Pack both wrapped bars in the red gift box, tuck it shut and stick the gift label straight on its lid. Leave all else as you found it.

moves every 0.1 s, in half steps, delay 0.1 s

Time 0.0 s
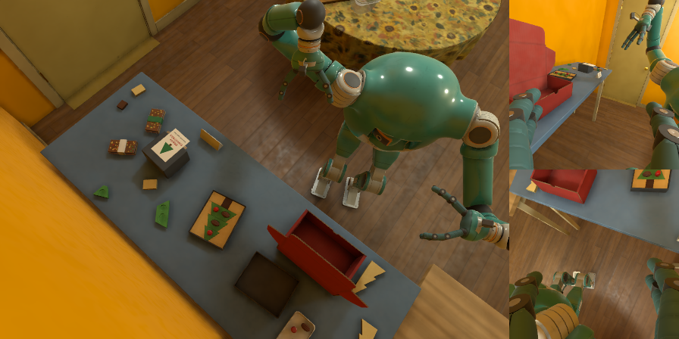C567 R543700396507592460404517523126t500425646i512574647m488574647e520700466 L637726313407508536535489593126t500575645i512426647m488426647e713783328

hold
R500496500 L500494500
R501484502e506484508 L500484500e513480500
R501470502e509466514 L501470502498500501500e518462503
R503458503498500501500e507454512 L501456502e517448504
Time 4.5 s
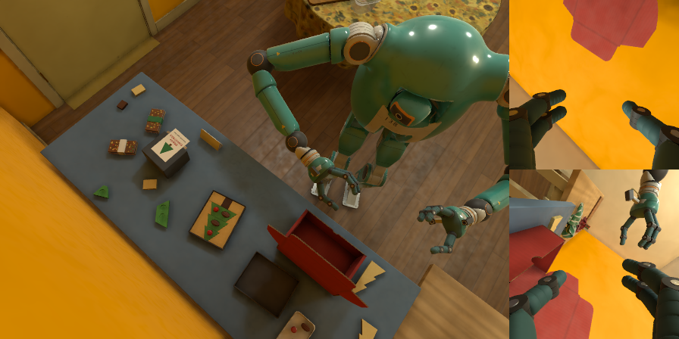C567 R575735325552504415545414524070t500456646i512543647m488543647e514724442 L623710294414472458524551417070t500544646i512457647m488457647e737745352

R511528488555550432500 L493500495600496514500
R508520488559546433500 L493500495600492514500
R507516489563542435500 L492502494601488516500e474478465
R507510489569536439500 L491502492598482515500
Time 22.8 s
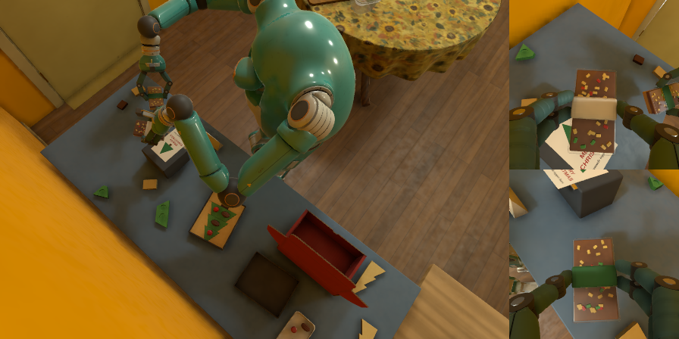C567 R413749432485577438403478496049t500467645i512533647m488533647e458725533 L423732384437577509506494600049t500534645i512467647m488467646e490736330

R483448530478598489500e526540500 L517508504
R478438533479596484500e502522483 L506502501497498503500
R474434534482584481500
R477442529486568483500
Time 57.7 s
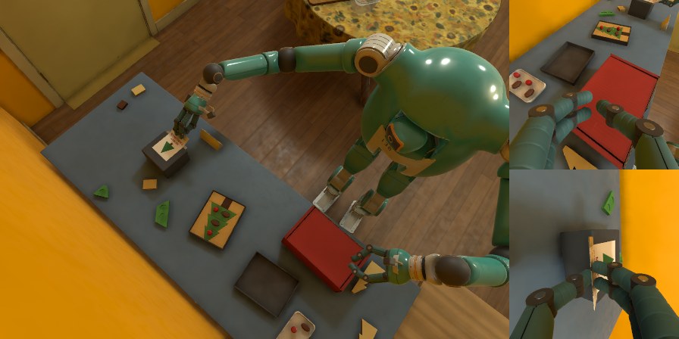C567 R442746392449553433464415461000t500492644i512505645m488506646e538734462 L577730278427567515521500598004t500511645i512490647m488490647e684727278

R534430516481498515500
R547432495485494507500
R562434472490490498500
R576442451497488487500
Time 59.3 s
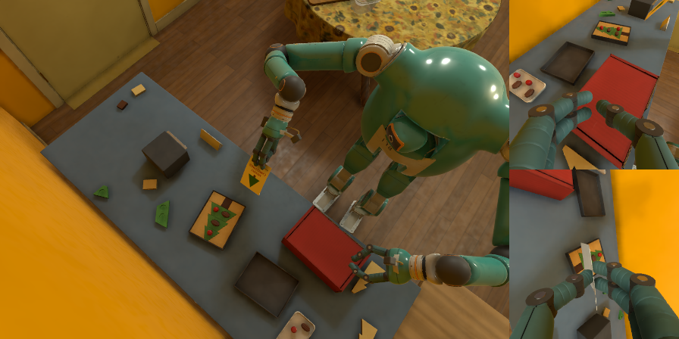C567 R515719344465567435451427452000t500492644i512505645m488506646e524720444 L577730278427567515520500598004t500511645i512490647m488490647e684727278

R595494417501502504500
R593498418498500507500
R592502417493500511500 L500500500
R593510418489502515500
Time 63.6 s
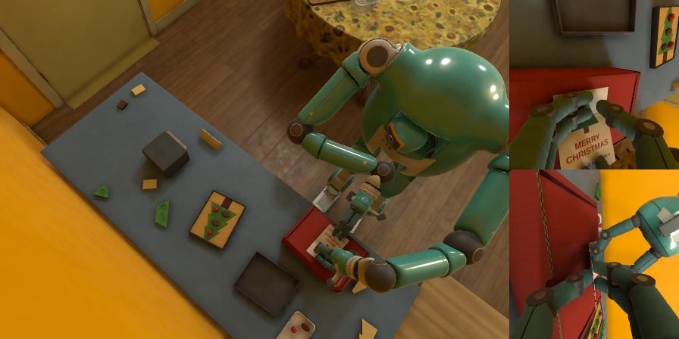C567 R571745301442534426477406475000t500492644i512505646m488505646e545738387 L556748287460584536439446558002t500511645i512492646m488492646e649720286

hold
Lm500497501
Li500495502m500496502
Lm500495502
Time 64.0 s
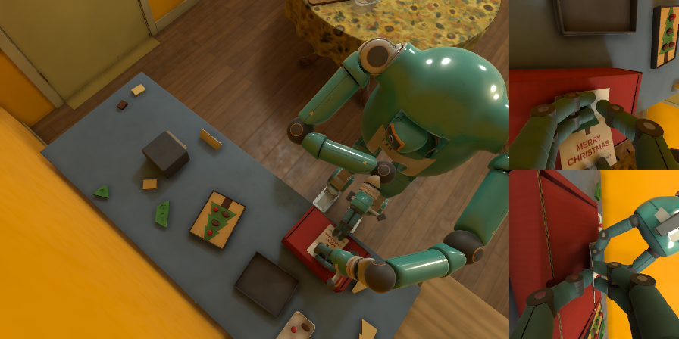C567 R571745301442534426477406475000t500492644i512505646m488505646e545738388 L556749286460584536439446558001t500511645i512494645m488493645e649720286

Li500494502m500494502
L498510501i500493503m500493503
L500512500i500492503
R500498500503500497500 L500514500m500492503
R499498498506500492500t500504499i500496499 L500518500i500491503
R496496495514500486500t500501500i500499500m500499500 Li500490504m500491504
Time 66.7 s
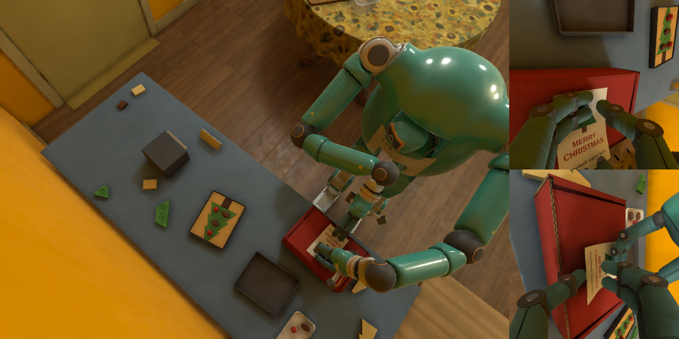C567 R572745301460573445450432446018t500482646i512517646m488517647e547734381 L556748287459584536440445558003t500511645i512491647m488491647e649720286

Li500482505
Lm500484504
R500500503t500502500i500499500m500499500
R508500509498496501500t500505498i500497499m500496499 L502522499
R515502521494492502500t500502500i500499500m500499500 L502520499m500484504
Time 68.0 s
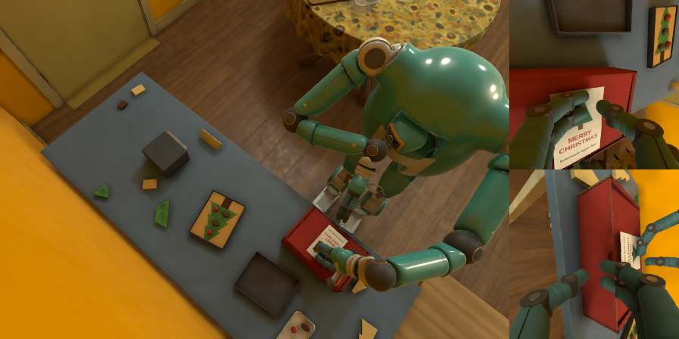C567 R578757318466559427458421456013t500484646i512515647m488515647e542745405 L556747288459584536440445558009t500511645i512485648m488485648e649720286

R485520494e494500515 L528516521i500491502m500494502
R493508495 L533514530i500493502m500495502
L536514535i500494502m500496502
L535514536i500495501
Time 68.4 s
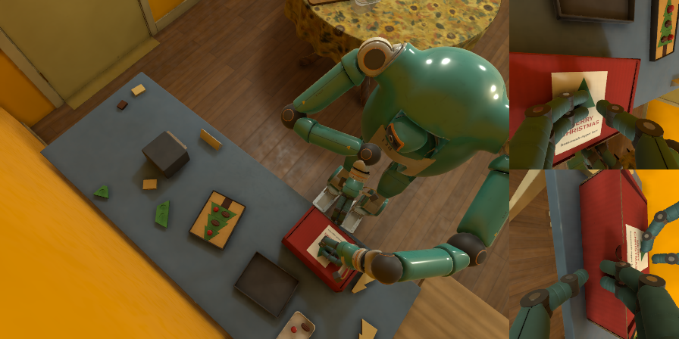C567 R576760317466560427458421455013t500484646i512515647m488515647e542745407 L562748293459584535439446558008t500511645i512485648m488487648e655725285

L535514536i500496501m500496501
L534512535i500496501m500497501
R498500501 L530510530i500497501m500497500
R501500507502500499500 L523500522i500497502m500498501
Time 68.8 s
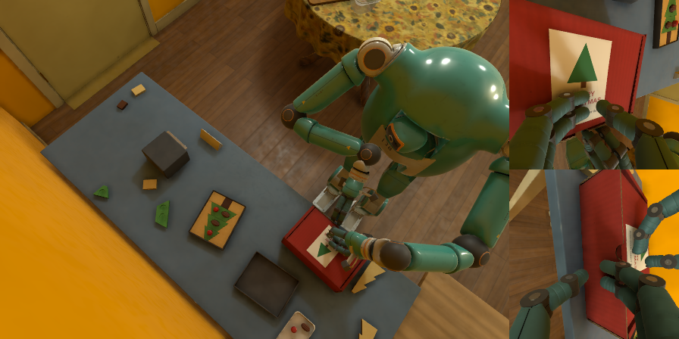C567 R576759317466560427458421455013t500484646i512515647m488515647e542745407 L569748300459584535439446558007t500511645i512486647m488487648e660730285

R501498517504498499500 L517486512500502500500i500498501
R502484524515494493500 L517468496490506503500i500499501m500501500e514482483
R504466527530490483500 L528456477476512509500i500504498m500504498
R493450529538482477500t500492500i500507500m500508500 L543456457461516516500t500509500i500496498m500496498
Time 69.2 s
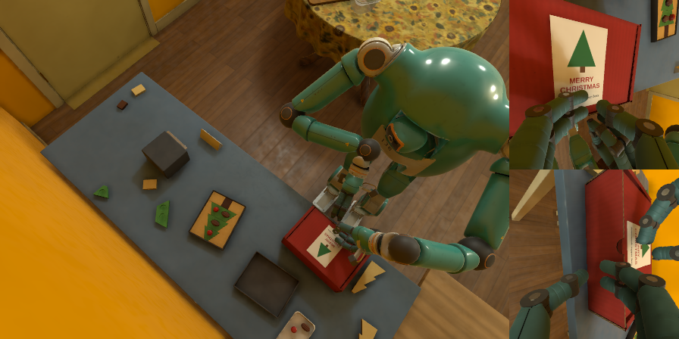C567 R576756322473570434455430445013t500484646i512515647m488515647e539742405 L573742299458586529444450566008t500511645i512485648m488486648e664727282

R469440528535478474500t500489500i500511500m500511500 L557460443450522521500t500516500i500489498m500488498
R442438527521478475500 L563464438444526523500t500514500
R419444525503480479500i500506500 L564464437442526524500i500492500m500491500
R409454525487488485500 L561466442444524523500
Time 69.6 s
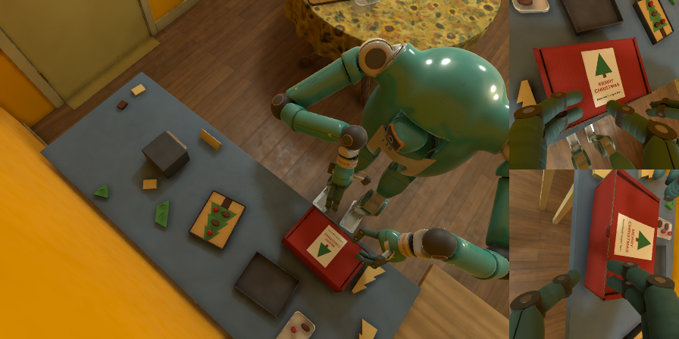C567 R565743327496582443455447428034t500474646i512525647m488525647e529731414 L586733286446584503464473590033t500526645i512475646m488476646e681723276

R405458523474498493500 L556468446448522522500
R414466527466508500500 L545476458460518517500
R430476537462514508500 L527486473476512509500
R448486538468512511500e524510607 L513494487488506505500
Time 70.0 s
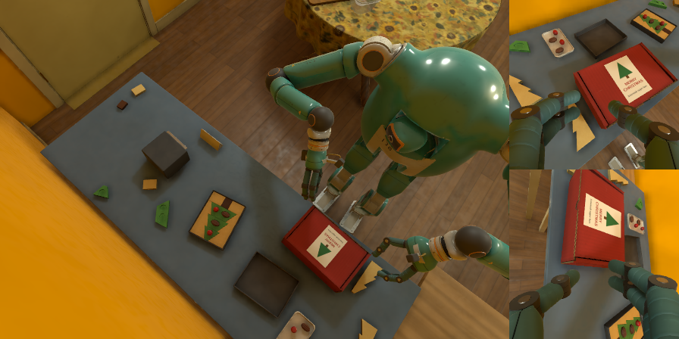C567 R547735333494567426453433443035t500473646i512526647m488526647e528731439 L595728276435575487479499598034t500526645i512475647m488475647e697721275

R470494527481506508500
R489500512491502505500
R497502503 L499502498
R500502500500502500500
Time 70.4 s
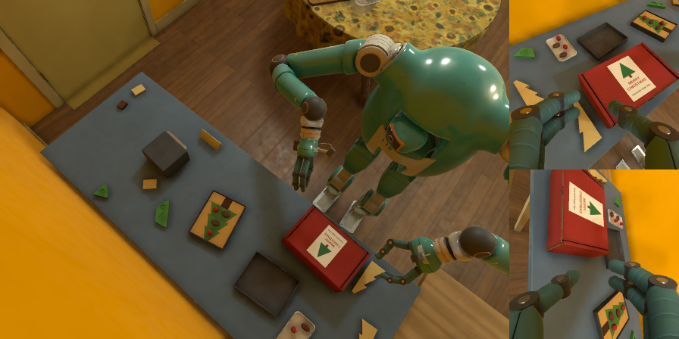C567 R543734337489559420455425451035t500473646i512526647m488526647e531731449 L596727276434574486480500598034t500526645i512475647m488475647e699721275

hold
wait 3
R500502500
R501502502
hold
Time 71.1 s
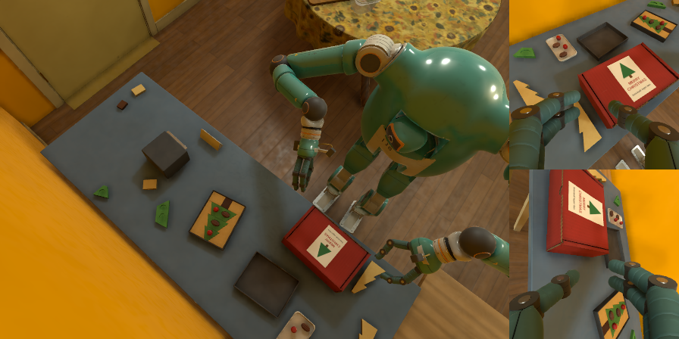C567 R543734337489559420454426451035t500473646i512526647m488526647e531732449 L596727276434574486479500598034t500526645i512475647m488475647e698721275

R500502500
hold
hold
hold
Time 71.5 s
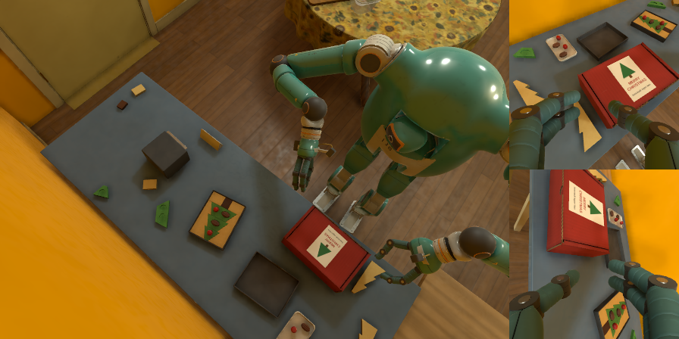C567 R543734337489559420454426451035t500473646i512526647m488526647e531732449 L596727276434574486479500598034t500526645i512475647m488475647e698721275

hold
hold
hold
hold
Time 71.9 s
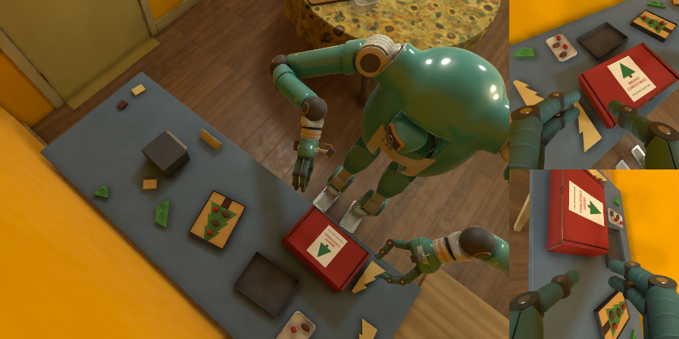C567 R543734337489559420454426451035t500473646i512526647m488526647e531732449 L596727276434574486479500598034t500526645i512475647m488475647e698721275

done
